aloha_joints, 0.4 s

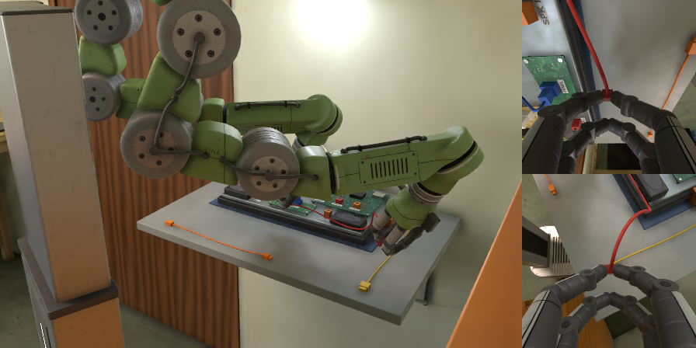R joints 28 -25 86 36 79 -139 33, 439 -270 114, 1 46 -89, 100 -3 0, 4, tips 19 -8 145, 18 12 146, -18 5 145, -18 -4 145. L joints -34 -14 83 23 43 -146 109, 408 51 94, -14 39 -91, -94 -33 0, 5, tips 18 8 146, 18 -13 146, -18 -5 145, -18 4 145. Torso joints 830. Base. Camera -248 -852 618, 51 77 -38, 83 -55 0
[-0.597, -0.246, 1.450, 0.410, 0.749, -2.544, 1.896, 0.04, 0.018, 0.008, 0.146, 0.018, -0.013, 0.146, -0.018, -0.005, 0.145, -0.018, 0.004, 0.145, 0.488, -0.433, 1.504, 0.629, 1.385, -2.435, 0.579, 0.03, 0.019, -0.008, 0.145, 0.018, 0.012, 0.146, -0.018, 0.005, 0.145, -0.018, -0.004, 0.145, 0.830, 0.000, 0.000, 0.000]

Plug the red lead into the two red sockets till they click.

[-0.410, -0.614, 1.684, 0.703, 0.880, -2.465, 2.006, 0.00, 0.018, -0.032, 0.114, 0.018, 0.041, 0.094, -0.018, 0.043, 0.094, -0.018, -0.045, 0.093, 0.316, -0.464, 1.522, 0.671, 1.317, -2.288, 0.708, 0.00, 0.019, 0.030, 0.116, 0.018, -0.043, 0.089, -0.018, -0.044, 0.094, -0.018, 0.044, 0.093, 0.823, 0.000, 0.000, 0.000]
